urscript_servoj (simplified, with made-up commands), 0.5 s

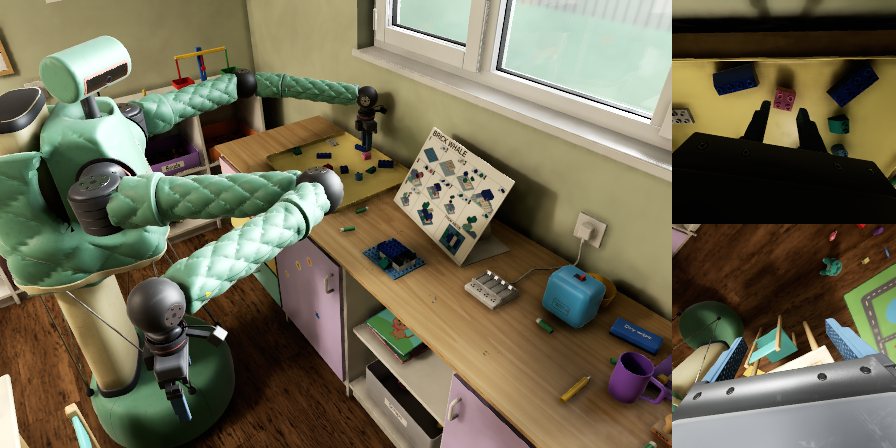R joints 94 13 79 123 81 97 43, 259 -763 959, 0 0 -100, 0 -100 0, 110. L joints 88 44 -93 69 90 -85 32, 960 408 786, 0 0 -100, 11 -99 0, 37. Torso joints 516. Camera 420 -1374 1712, 18 79 -58, 97 -24 -3
right: servoj([1.6393, 0.2280, 1.3749, 2.1526, 1.4196, 1.6902, 0.7459])
right: rq_move(0)
left: servoj([1.5287, 0.7631, -1.6212, 1.2106, 1.5645, -1.4784, 0.5577])
left: rq_move(168)
set_torso([0.516])

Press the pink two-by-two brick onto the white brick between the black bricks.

left: servoj([1.5037, 0.7593, -1.6192, 1.2045, 1.5534, -1.4578, 0.5566])
